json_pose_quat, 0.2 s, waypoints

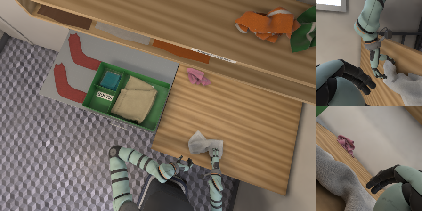R 531 -137 811, 53 11 -84, 82 16 54, 58, tips 13 4 104, 18 74 105, 3 75 105. L 433 47 972, 64 -1 -77, 2 100 0, 30, tips 12 -18 105, 18 -61 106, 4 -60 106. Base. Camera 452 220 2073, 19 8 -98, 38 -93 0
{"right": {"position": [0.531, -0.137, 0.811], "rotation": [0.179, 0.608, 0.742, 0.219], "gripper": 0.058, "thumb": [0.013, 0.004, 0.104], "index": [0.018, 0.074, 0.105], "middle": [0.003, 0.075, 0.105]}, "left": {"position": [0.433, 0.047, 0.972], "rotation": [0.343, 0.012, 0.939, -0.003], "gripper": 0.030, "thumb": [0.012, -0.018, 0.105], "index": [0.018, -0.061, 0.106], "middle": [0.004, -0.060, 0.106]}, "base": [0.000, 0.000, 0.000]}

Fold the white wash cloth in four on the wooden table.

{"right": {"position": [0.540, -0.138, 0.812], "rotation": [0.180, 0.608, 0.742, 0.219]}, "left": {"position": [0.432, 0.046, 0.972], "rotation": [0.342, 0.016, 0.940, -0.004], "index": [0.018, -0.060, 0.106]}}
